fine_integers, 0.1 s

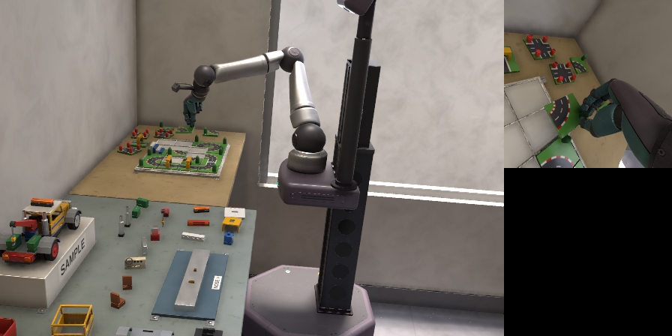R 512 -193 85, -5 -6 -100, 51 -86 2, 8, tips 15 34 124, 23 57 125, 6 56 126, -10 41 61, -21 40 55. Base. Camera 197 1762 623, 3 -94 -34, -100 -6 6
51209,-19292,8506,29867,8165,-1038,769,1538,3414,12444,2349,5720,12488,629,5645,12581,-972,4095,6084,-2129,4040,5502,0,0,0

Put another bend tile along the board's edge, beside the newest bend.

51161,-15974,8534,29796,7973,-1396,0,1530,3828,12342,2290,5551,12519,598,5310,12435,-972,4195,5984,-2129,4040,5402,3,-7,-1
